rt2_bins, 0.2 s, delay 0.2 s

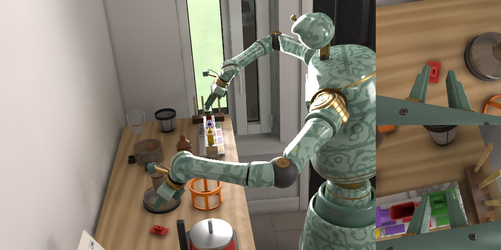R 630 -243 132, 54 13 -83, 23 -97 0, 25. L 643 507 129, 55 -13 -83, -23 -97 0, 27. Base. Camera 172 1644 1040, 26 -85 -46, -97 -23 -10

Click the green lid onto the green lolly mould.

0 128 128 125 127 130 130 215 128 128 128 128 128 128 193 128 128 128
